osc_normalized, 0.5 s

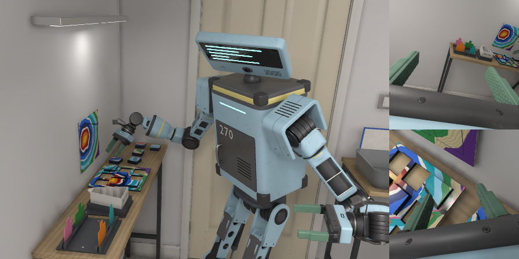R 416 -567 83, 67 15 -73, 22 -97 1, 71. L 230 506 258, 77 -63 -7, -63 -78 5, 110. Base. Camera 919 1077 782, -49 -82 -31, -87 50 5

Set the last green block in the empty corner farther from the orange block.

[-0.087, -0.130, 0.003, -0.006, 0.007, -0.581, -0.28, 0.000, 0.000, 0.000, 0.000, 0.000, 0.000, -1.00, 0.000, 0.000, 0.000]
